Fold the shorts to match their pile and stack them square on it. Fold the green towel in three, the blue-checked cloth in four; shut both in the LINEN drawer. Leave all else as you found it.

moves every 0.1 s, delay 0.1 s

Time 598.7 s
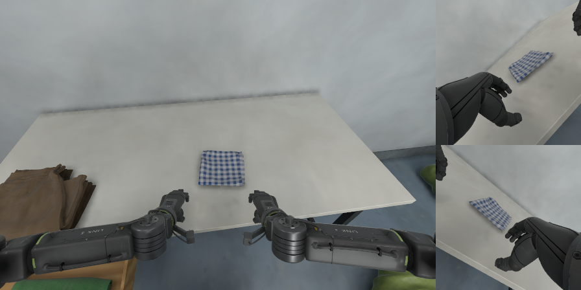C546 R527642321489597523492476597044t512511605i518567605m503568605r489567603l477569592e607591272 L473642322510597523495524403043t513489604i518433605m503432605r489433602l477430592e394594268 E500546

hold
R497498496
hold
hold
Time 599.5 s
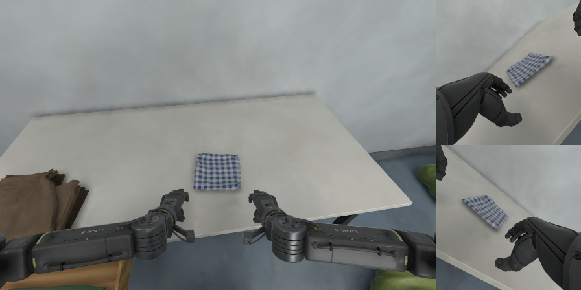C545 R527642322489597523492476597044t512511605i518567605m503568605r489567603l477569592e607591273 L473642322510597523495524403043t513489604i518433605m503432605r489433602l477430592e394594269 E500546

hold
hold
hold
R497500504500499500500 L502499504500501500500
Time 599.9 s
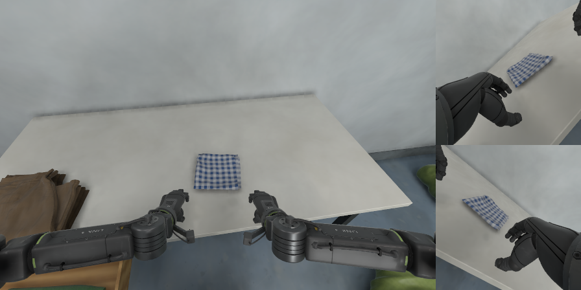C545 R527642322489597523492476597044t512511605i518567605m503568605r489567603l477569592e608592274 L473642322510597523495524403043t513489604i518433605m503432605r489433602l477430592e395594270 E500546

R493499509499497500500 L503499508499503500500l500501500
R488500517499495499500 L505500515499505501500
R485501522499494499500t500501500i500499500m500499500 L507501520499506501500t500499500m500501500
R483503525499493499500 L508503524499507501500
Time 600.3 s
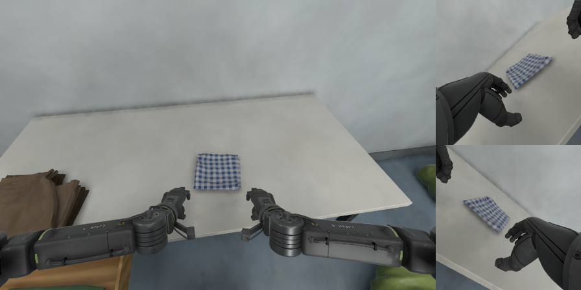C545 R525642325489597522489477597044t512511605i518567605m503568605r489567603l477569592e606592276 L474642325510597522492523403044t513489604i518433605m503432605r489433602l477431592e395594271 E500546

R484503526498493499500r500499500l500499500 L508504524498507500500i500501500r500501500
R485504525498493500500 L508504524498507500500
R486504525498493500500e486495518 L508505524498507501500
R487506524498493500500e487495517 L508506523499508501500
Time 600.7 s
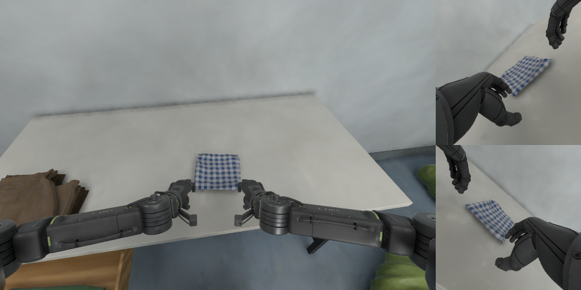C545 R519644334489598519481479596042t512512605i518567605m503567605r489567603l477569592e601592281 L477644333511598519483520404042t513488604i518433605m503433605r489433602l477431592e398593276 E500546

R488507524498493499500t500501500l500499500e486495517 L508506524499508501500l499501500
R490508525498495498500i500499500m500499500e484497517 L508508524498506502500t500495500i500503500m500502500
R491509526498497497500r500499500e482498517 L509510525498503502500t500498500i500501500r500501500
R491513525498498497500t500505500i500497500m500498500e479500516 L508514524497502503500t500495500i500503500l500501500
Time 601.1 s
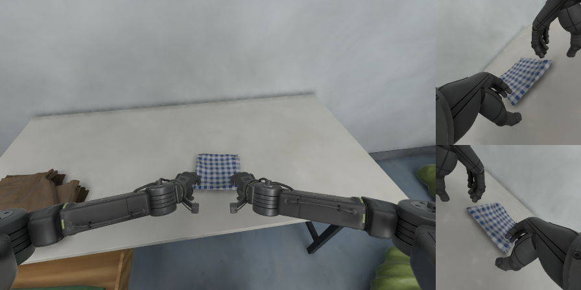C545 R515646342489598515473482595042t513512605i518566605m503567605r489567603l477568592e596590287 L480646342511598516474518405040t513487604i518434605m503434605r489433602l477432592e402592281 E500546

R493516522498499497500t500502500i500499500r500499500l500499500 L508516522497501504500t499500500i500501500r500501500
R495518515498500496500t500505500i500497500m500498500 L506517516498500504500i499500500
R497518509499500496500t500499500i500499500m500499500r500499499 L504518509500500504500i500499500r500501500l500501500
R498515503500500496500i499500500 L502516503501500503500t500501500e511505504
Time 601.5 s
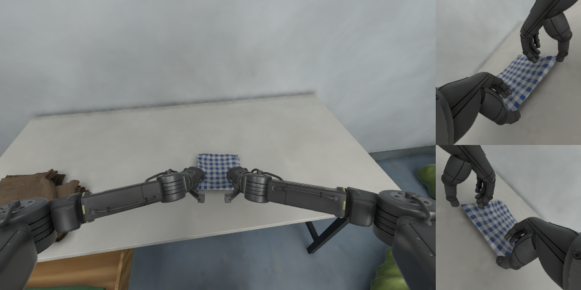C545 R512652350492599512471486595036t513516605i518564605m503565605r489566603l477567592e589590292 L482652350507599512472513405036t513485604i518436606m503435605r489434602l477433592e409592286 E500546

R499512500i500501500 L501512500501500503500
R500508499 L501507499
L500503499
R500500499501500500500
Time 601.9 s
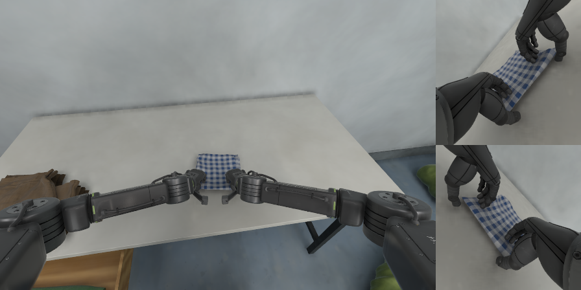C545 R512657351496599512470488595037t512514605i518564605m503564605r490565602l477567592e586592292 L483657351504599512472513405037t512486604i518436606m503435605r489435602l477433592e412594287 E500546

R500499499
hold
Rt500501500i500499500r500498500l500498500 Li500501500r500502500l500501500
R500500500498500499500m500499500r500499500l500499500 L500500500498500501500t500495500i500503500m500501500r500506500l500506500
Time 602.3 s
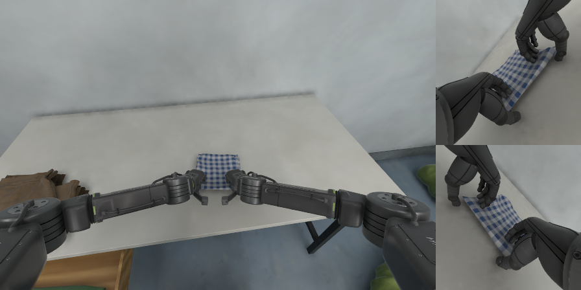C545 R512657351496599512470487595037t512514605i518564605m503564605r490565602l477567592e586593292 L483657351504599512472513405038t512486604i518436606m503435605r489435602l477434592e412594287 E500546

R499500501496500499500t500503500i500497500m500497500r500498500l500498500 L501500501496500501500t500498500m500502500r500502500l500501500
R499500502t500504500m500499500r500494500l500494500 L501500502t500497500r500505500l500505500
R499500502t501510498i500495499m500497499l500494500 L501500502t501491498i500505499m500503499r500504500l500504500
R499500502t500504500i500496500m500496500r500497500l500497500 L501499502501500500500t500497500i500504500m500505500r500502500l500503500
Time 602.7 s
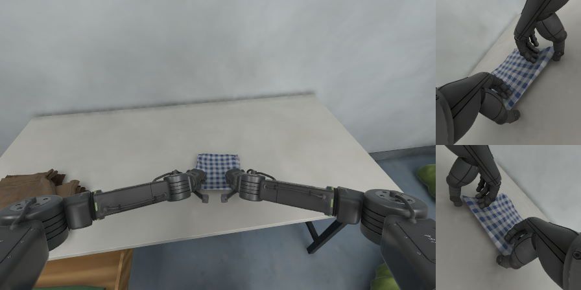C545 R512657352497600509470490595032t513518605i518561605m503562605r490560602l477562592e585592293 L483658352503600509472509405032t513482604i518438605m503437605r489440602l477438592e412593288 E500546

R499499502502500500500t500504500i500497500m500498500r500496500l500496500 L501499502t500498500m500501500r500503500l500503500
R500499502503500500500t499499500m500499500r500499500l500498500 L501499502503500499500t500493499i500505499m500502500r500503500l500503500
R500500502504500501500t500503500i500495500m500495500r500496500l500496500 L501500502503500499500t500498500i500504500m500504500r500504500l500504500
R500500502504500501500t500503500 L501500501504500499500t500498501i500504500
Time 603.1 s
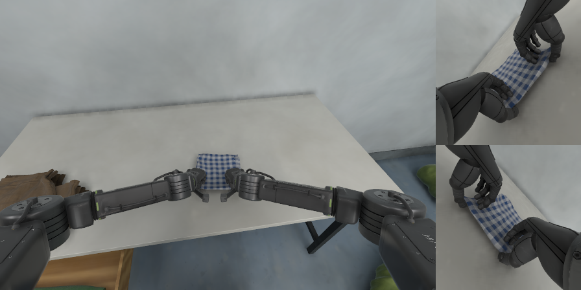C545 R511657353497599511470488595024t513522604i518558605m503559605r490557602l477558592e584592293 L483658353503599511472511405020t513475603i518444605m503440605r489444602l477442592e413593288 E500546

R499500501505500502500i500495500m500495500r500496500l500495500 L501499501505500499500t500499501i500503500m500504500r500504500l500504500
R499499501506500502500t500503500i500496500m500495500r500497500 L501499501507500498500i500503500m500505500
R499499501508500502500t500503500i500495500m500495500r500496500l500496500 L501499501508500497500t500496500i500504500r500504500l500504500
R500499501510500503500t500504500m500495500r500496500 L501499501510500497500t500496500i500504500m500505500
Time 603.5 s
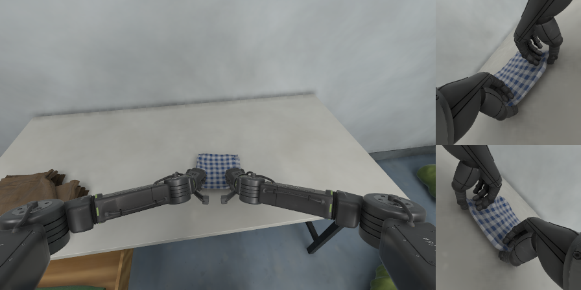C545 R511657354494598517470482594014t513525604i518551605m503552605r490552602l476553592e585594292 L483657354505598517472518406014t513474604i518448605m503446605r489448602l477447592e413595287 E500546

R500500501511500503500t500504500i500496500m500495500r500496500l500496500 L501500501511500497500t500496500i500505500m500505500r500504500l500504500
R500500500512500504500t500504500 L500500501512500496500t500496500m500505500
R500500500513500504500t500504500i500496500m500495500r500496500l501495500e501511489 L500500500512500496500t500495498i500502499m500501499r500505500l500505500
R500500499510500503500t499504500i500495500m500495500r500496500l501494500 L500501499510500497500t501487496i499506498m500503499r500505500l500505500
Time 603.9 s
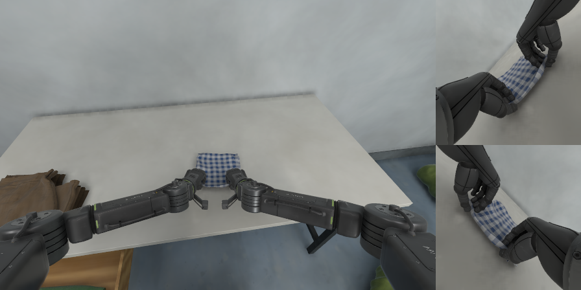C545 R511657355491596528471471591006t513529604i518547605m503547605r490548602l476549592e585598288 L484657355508596528473529408005t513470605i518453605m503451605r489452602l477450592e412599283 E500546

R499500499507500502500t499505500i500494500m500494500r500496500l500494500 L500500499507500498500t502480492i499510496m500505498
R500500500t500506500i500493498m500493499r500495500l500494500 L500500499504500499500
Rt500505499i500495499m500496499r500495500 Lt502482492i499511496
Rt501514495i499492497m501494497r500495500 L500500500r500502499l500501500
